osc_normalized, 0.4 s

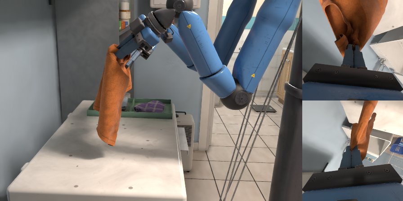R 556 78 316, 50 63 -60, -81 10 -58, 6. L 557 233 374, 76 -13 -63, -31 79 -53, 6. Base. Camera 433 1150 502, 3 -96 -29, -100 -4 2

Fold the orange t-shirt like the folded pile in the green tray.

[0.006, -0.007, 0.059, -0.175, -0.096, -0.095, 0.91, -0.004, 0.020, -0.046, -0.411, 0.123, 0.124, 0.91, 0.000, 0.000, 0.000]
